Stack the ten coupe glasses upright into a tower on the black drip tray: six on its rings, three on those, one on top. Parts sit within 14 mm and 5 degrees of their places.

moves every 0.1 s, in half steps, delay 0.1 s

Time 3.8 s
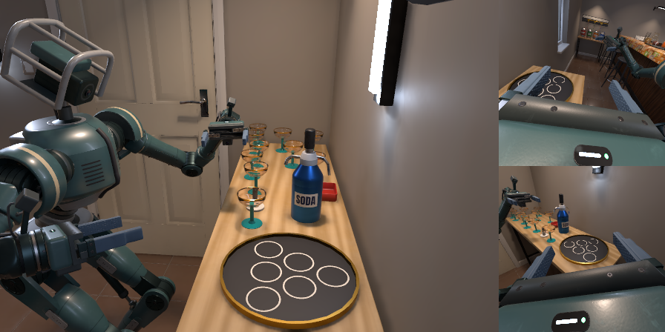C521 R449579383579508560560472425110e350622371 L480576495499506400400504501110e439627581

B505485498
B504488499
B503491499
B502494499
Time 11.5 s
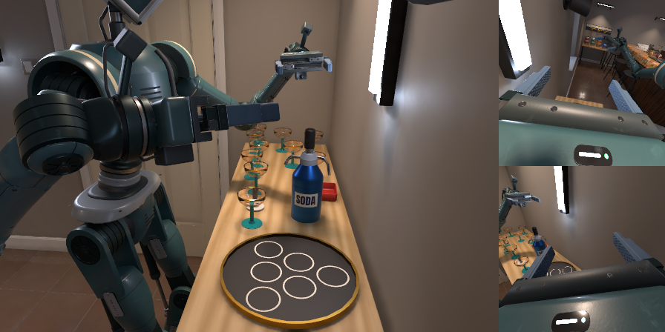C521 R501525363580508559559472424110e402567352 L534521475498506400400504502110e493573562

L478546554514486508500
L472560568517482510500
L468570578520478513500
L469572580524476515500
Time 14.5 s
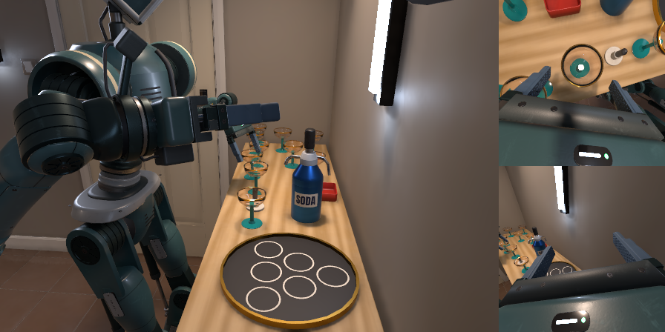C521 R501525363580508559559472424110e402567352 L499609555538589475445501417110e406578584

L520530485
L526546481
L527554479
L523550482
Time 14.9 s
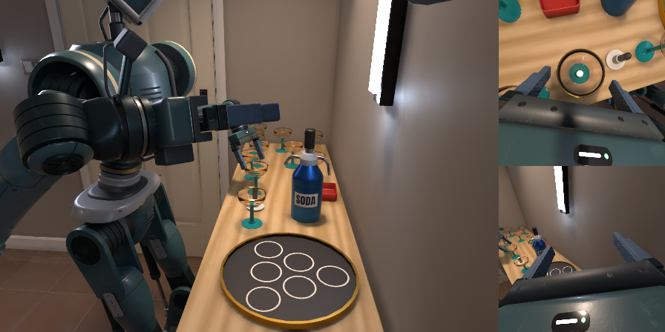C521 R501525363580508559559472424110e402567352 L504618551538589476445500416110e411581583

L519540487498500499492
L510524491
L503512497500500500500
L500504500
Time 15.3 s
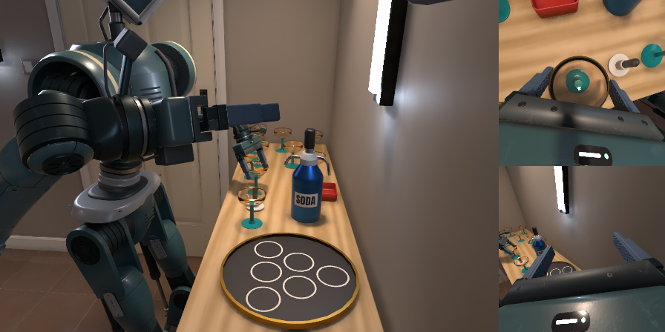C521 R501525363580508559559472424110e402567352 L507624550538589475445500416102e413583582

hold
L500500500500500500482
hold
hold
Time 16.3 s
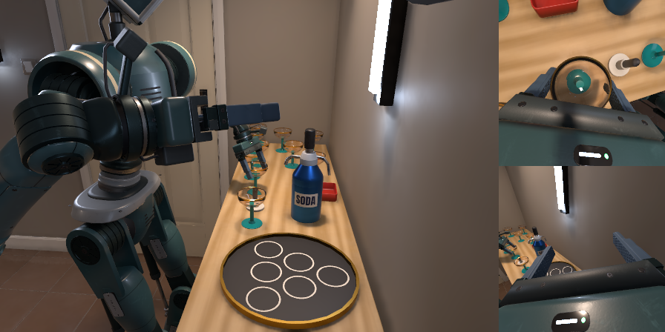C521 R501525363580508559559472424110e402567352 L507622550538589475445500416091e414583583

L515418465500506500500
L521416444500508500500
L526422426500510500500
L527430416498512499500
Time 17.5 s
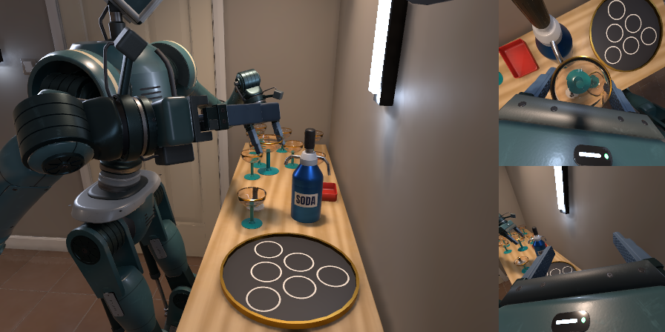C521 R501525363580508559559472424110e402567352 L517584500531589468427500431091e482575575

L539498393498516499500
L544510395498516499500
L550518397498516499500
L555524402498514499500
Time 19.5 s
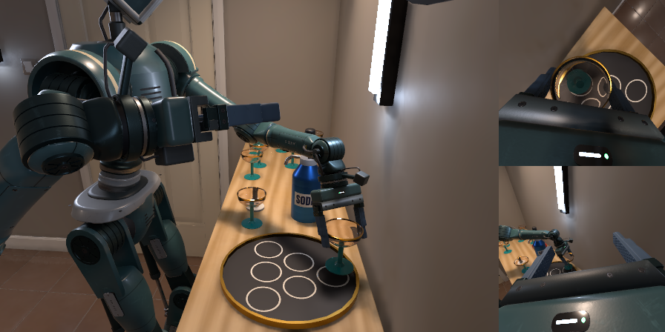C521 R501525363580508559559472424110e402567352 L557615427517589458407500463091e500568508

hold
L500502500
L494514499
L488526501
L488534501
L493530501
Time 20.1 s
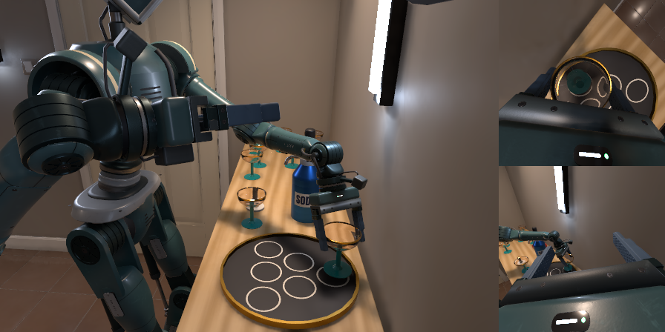C521 R501525363580508559559472424110e402567352 L555619427517589458407500463091e499570509

L496522500
L500510500
L500504500500502500500
hold
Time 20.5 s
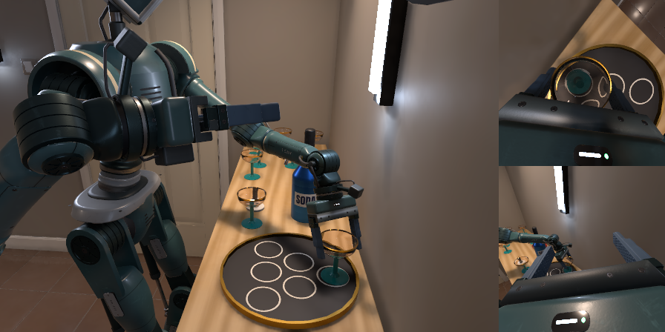C521 R501525363580508559559472424110e402567352 L554623427517589458407500463091e498571508

hold
L500502500500500500512
hold
hold
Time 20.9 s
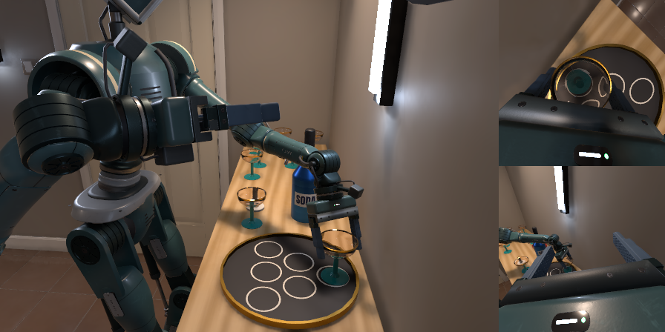C521 R501525363580508559559472424110e402567352 L554623427517589458407500463092e498571508

hold
L499496502
L497480507
L495462517
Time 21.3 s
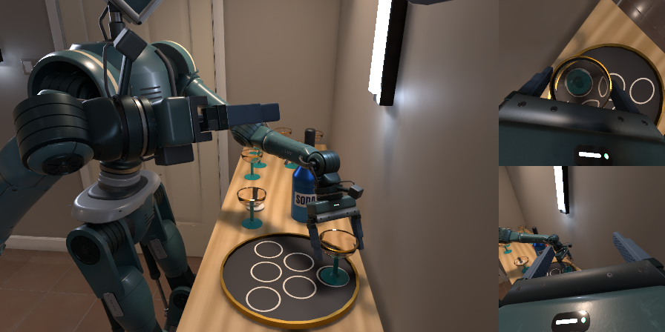C521 R501525363580508559559472424110e402567352 L554623427517589458407500464103e498571509

L486444531500498500500
L475434546500498500507e506514560
L459442563500498500500
L444456576502498501500
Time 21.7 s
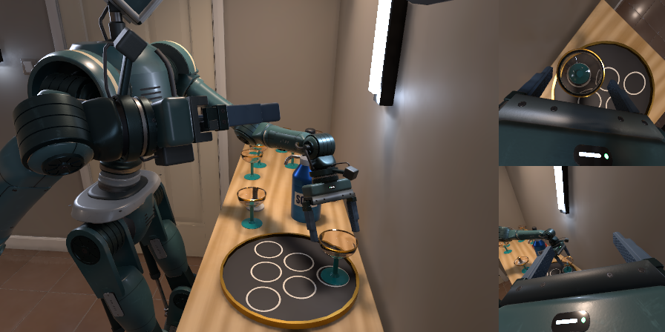C521 R501525363580508559559472424110e402567352 L550610434518589458407501463110e500574522

L436470585501496503500
L433480586
L431488587501498503500
L431490587502496501500
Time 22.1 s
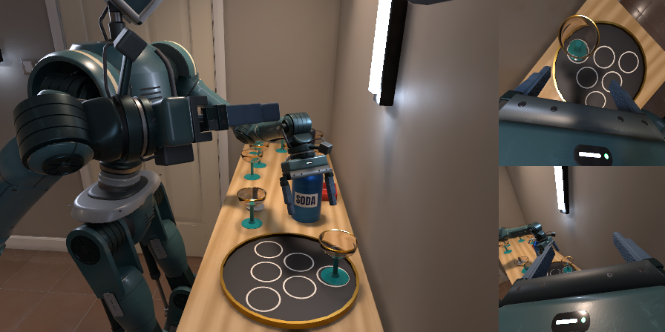C521 R501525363580508559559472424110e402567352 L538605450518589458408500461110e497578537

L432492588e460516585
L431494587501496503500
L431496587
L431498587501498503500
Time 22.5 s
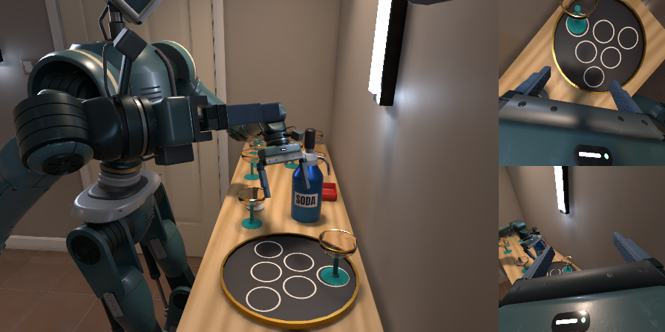C521 R501525363580508559559472424110e402567352 L522602470519589459409500458110e486581561

L432502590502498501500
L432508590502496501500
L436518585
L444528576501498503500
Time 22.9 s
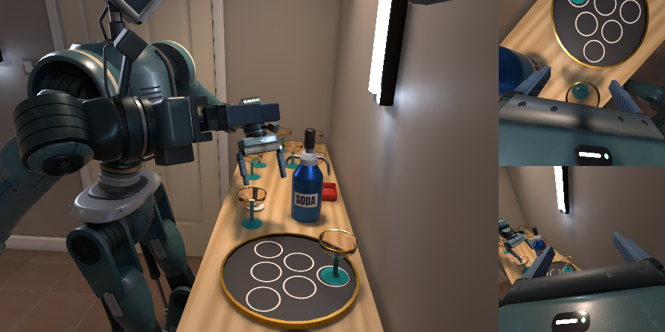C521 R501525363580508559559472424110e402567352 L509603487520590460410501457110e477578576

L463540549
L481546522
L495534506
L500518500
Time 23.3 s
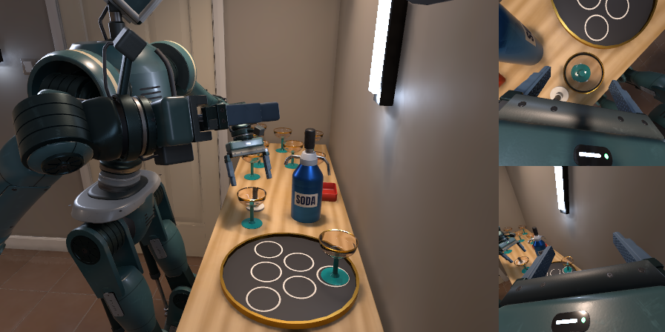C521 R501525363580508559559472424110e402567352 L501611498519590461410500456110e464573589

L501508498
hold
hold
hold
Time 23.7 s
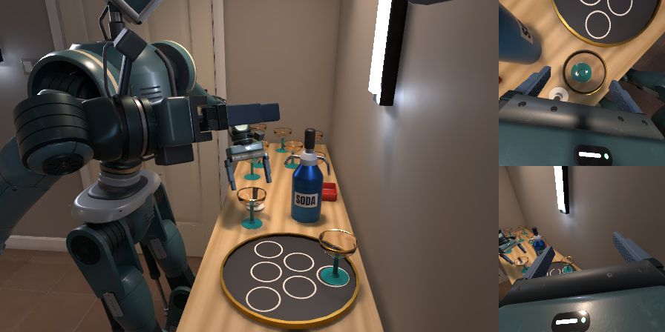C521 R501525363580508559559472424110e402567352 L501613498519590461410500456110e464573589

L500522489
L501544478
L503556473
L506552476500498500492
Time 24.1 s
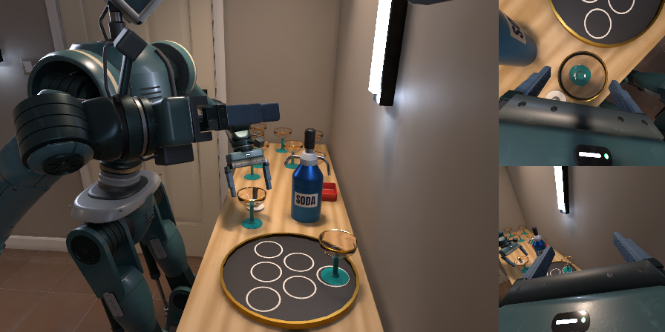C521 R501525363580508559559472424110e402567352 L501620494519590461410500456110e464578585

L505536483
L503518493
L501506498
hold
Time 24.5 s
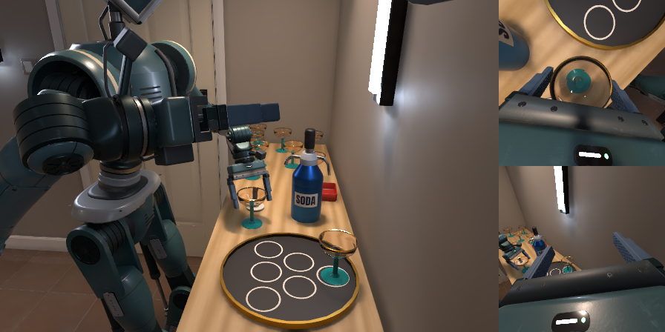C521 R501525363580508559559472424110e402567352 L502625492519590461411500455102e463581583

L500500500500500500483
hold
hold
hold
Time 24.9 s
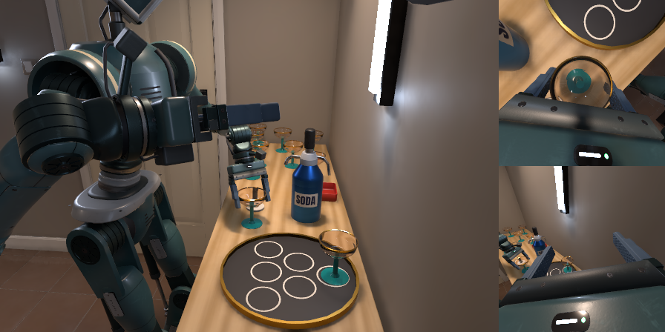C521 R501525363580508559559472424110e402567352 L502625492519590461411500455091e463581583

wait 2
L501482498
L502462496
L508448482501496498500
L516444463500492500500
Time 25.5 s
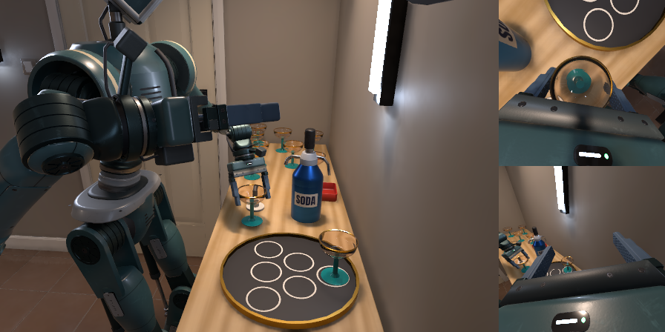C521 R501525363580508559559472424110e402567352 L502621491519590461411500455091e466581581

L526448437500484500500
L534458419500476500500
L537468407498470499500
L538476405498468499500
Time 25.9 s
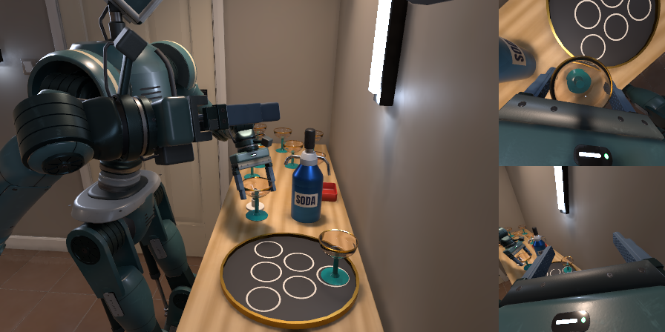C521 R501525363580508559559472424110e402567352 L507612480523590464416500445091e474587567

L538480405500466500500e558500388
L538482405500464500500e572472401
L540486406498466499500e574454408
L539490403498466499500e566446407
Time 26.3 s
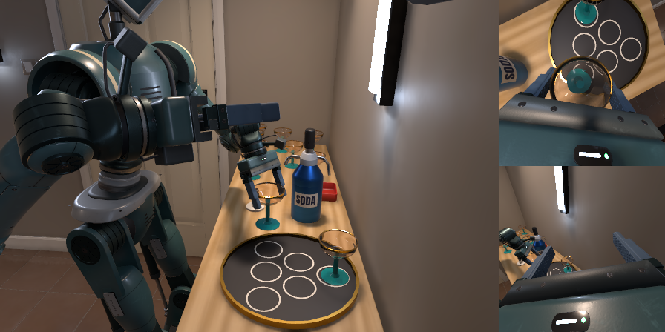C521 R501525363580508559559472424110e402567352 L515607460532590471432500426091e487587543

L539492403498466499500e556438403
L536496404498466499500e546434402
L538502405500468500500e536430400
L537508407500468500500e521432398
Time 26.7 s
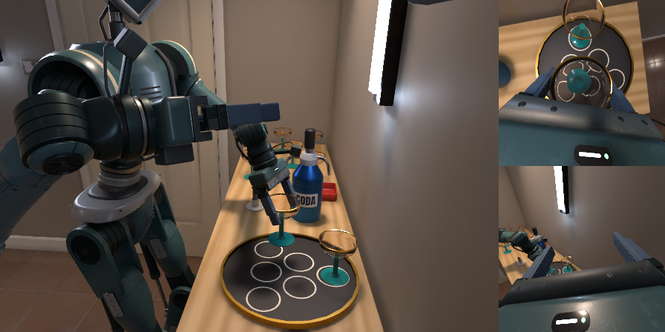C521 R501525363580508559559472424110e402567352 L525606437539590481456500410091e500571517

L533520416497472501500e503448405
L527532429497478501500e488462418
L516538455497484501500e489474445
L507536479498492499500e496484474
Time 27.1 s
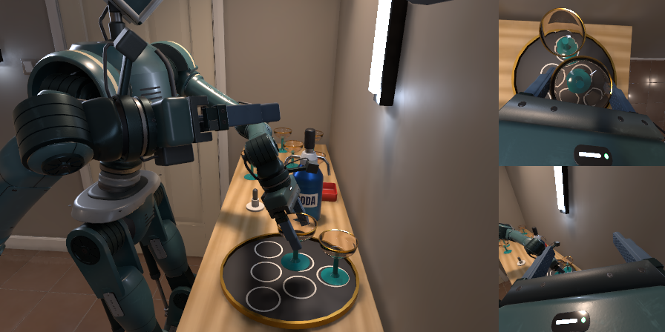C521 R501524363580508559559472424110e402567352 L532611420542590489474500403091e500562499

L502528496e499498493
L502514501e498502499
L499508502499500502500e500502500
hold
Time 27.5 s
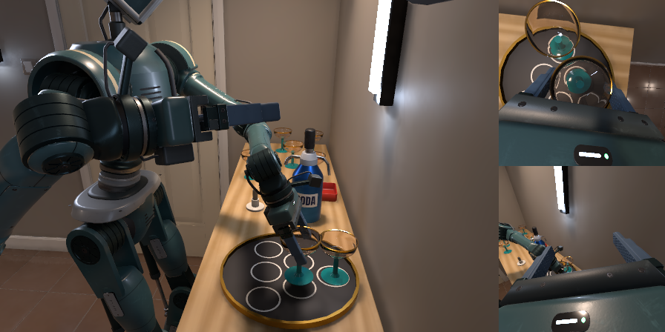C521 R501525363580508559559472424110e402567352 L532616419542590489476499403091e499561499

hold
hold
L502514501
L505528502
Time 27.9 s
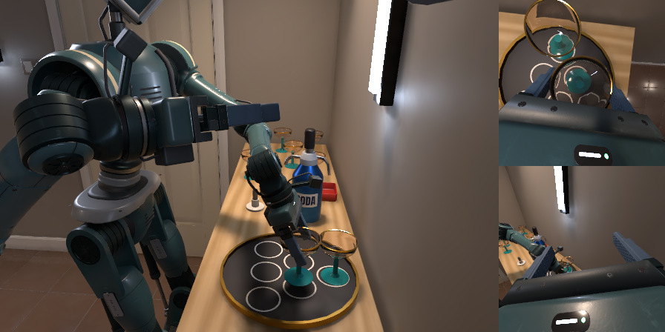C521 R501525363580508559559472424110e402567352 L532617419542590489477499403091e499562499

L506536501
L502532501
L500522500
L500510500500500500512
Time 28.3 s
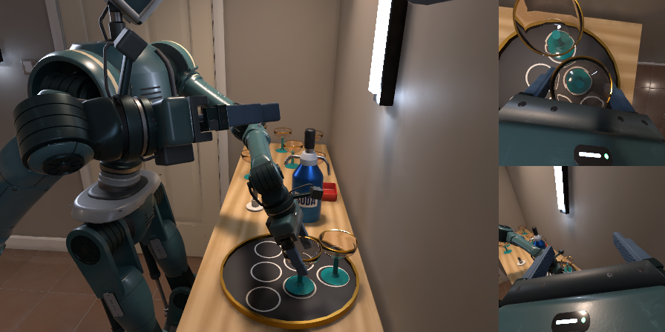C521 R501525363580508559559472424110e402567352 L533624419542590489477499403091e498564498

L500504500
hold
hold
L498498499
L493482501
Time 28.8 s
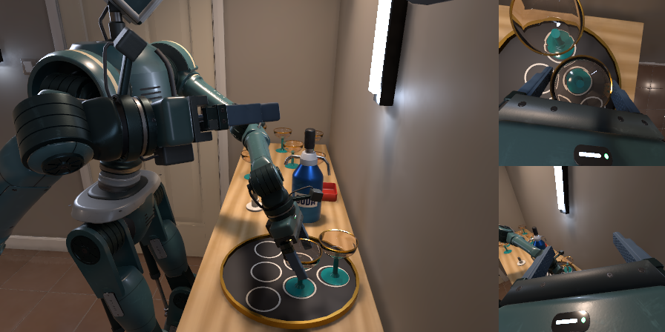C521 R501525363580508559559472424110e402567352 L533624419542590489477499403103e497564498

L487460505
L479438513
L472426523500498500507
L467432549500496500500
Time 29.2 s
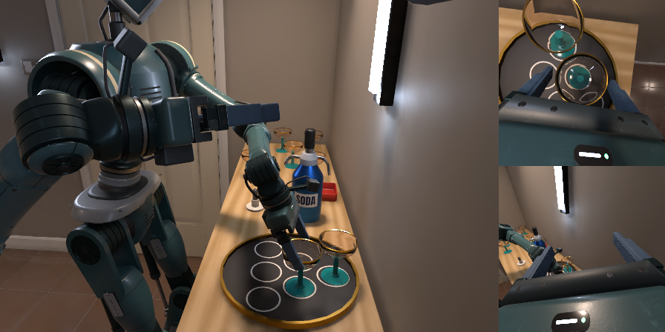C521 R501525363580508559559472424110e402567352 L530614421542590489477499403103e501561502

L468446578
L471466599502496501500
L474480607502494501500
L476492608
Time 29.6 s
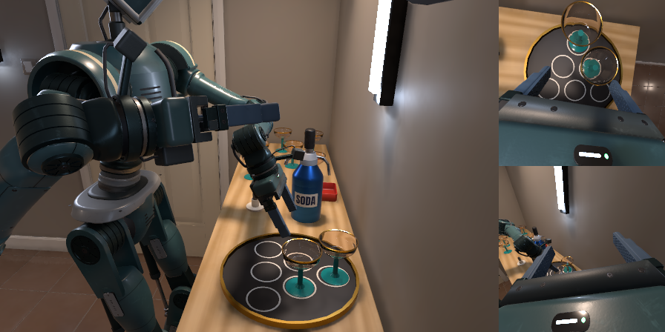C521 R501525363580508559559472424110e402567352 L524604435543590490479499402110e506561515

L478496608501496503500e510496601
L477500610501494503500e508482600
L479500611
L481502612502494501500
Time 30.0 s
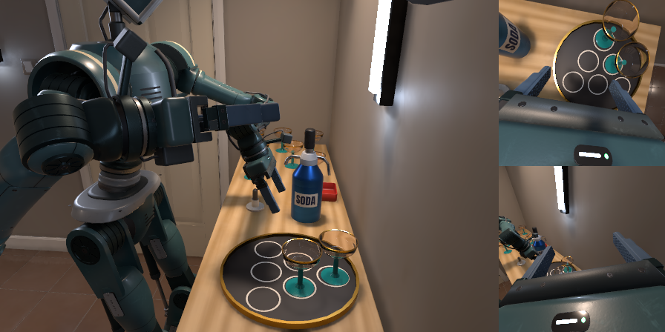C521 R501525363580508559559472424110e402567352 L518603460542590492482499402110e508559541

L483502613
L485502612501494503500
L490502611501494503500
L494502611502494501500
